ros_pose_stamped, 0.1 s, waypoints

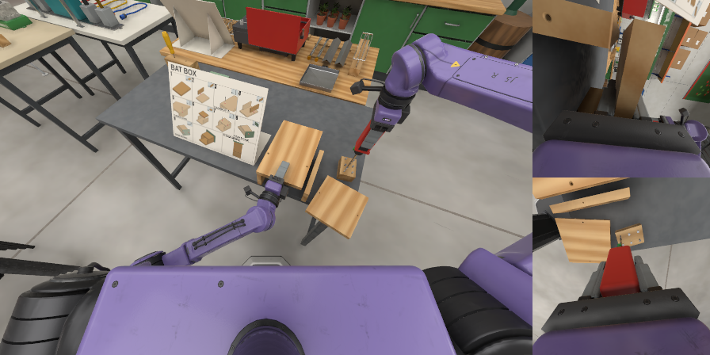R 485 -309 232, -2 -4 -100, 92 -39 0, 46. L 471 -68 91, 91 -41 0, 0 1 100, 22. Base. Head 0 60. Camera 118 -1 636, 50 0 -87, 0 -100 0
right_pose: {position: {x: 0.4848, y: -0.3090, z: 0.2324}, orientation: {x: 0.834, y: 0.551, z: -0.022, w: 0.013}}
right_gripper: {position: 0.0460}
left_pose: {position: {x: 0.4710, y: -0.0680, z: 0.0907}, orientation: {x: 0.591, y: 0.388, z: 0.381, w: 0.596}}
left_gripper: {position: 0.0221}
base: {forward: 0.0000, left: 0.0000, turn_left: 0.000}
head: {pan: -0.001, tilt: 1.052}

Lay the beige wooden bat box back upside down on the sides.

right_pose: {position: {x: 0.4997, y: -0.2303, z: 0.3219}, orientation: {x: 0.834, y: 0.552, z: -0.019, w: 0.010}}
right_gripper: {position: 0.0359}
left_pose: {position: {x: 0.4706, y: -0.0674, z: 0.0930}, orientation: {x: 0.587, y: 0.385, z: 0.384, w: 0.600}}
left_gripper: {position: 0.0002}
head: {pan: -0.001, tilt: 1.039}
